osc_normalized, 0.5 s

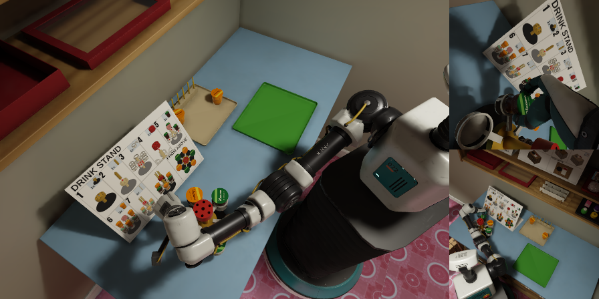R 626 -267 945, -30 -10 -95, 44 -90 -5, 45, tips 15 13 124, 24 73 125, 7 74 125, -10 43 56, -22 42 51. Base. Camera 627 39 1745, -27 -46 -84, -87 50 0

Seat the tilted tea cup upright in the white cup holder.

[0.002, 0.001, -0.121, 0.000, 0.000, 0.000, 0.35, 0.000, 0.000, 0.000, 0.000, 0.000, 0.000, 0.000, 0.000, 0.000, 0.000, 0.000, 0.000, 0.000, 0.000, 0.000, 0.000, 0.000, 0.000]
